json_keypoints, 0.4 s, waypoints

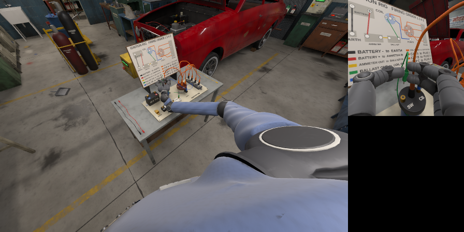R 1051 -356 1038, 95 -31 -3, -31 -95 1, 3, tips 0 -14 157, 15 11 159, -15 12 160. Base. Camera 126 -39 1721, 55 -26 -79, -43 -90 0
{"arm": {"points": [937.2, -318.4, 1041.4, 1054.8, -344.7, 1037.8, 1047.7, -366.5, 1037.9], "thumb": [0.0, -14.0, 157.4], "index": [15.2, 10.7, 159.2], "middle": [-15.2, 12.0, 159.8]}, "base": [0.0, 0.0, 0.000]}

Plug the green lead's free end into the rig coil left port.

{"arm": {"points": [940.1, -318.9, 1033.8, 1057.4, -346.3, 1033.4, 1051.2, -365.4, 1033.6], "thumb": [0.0, 0.4, 148.8], "index": [15.2, -2.2, 152.1], "middle": [-15.2, -1.0, 152.4]}, "base": [0.0, 0.1, 0.000]}
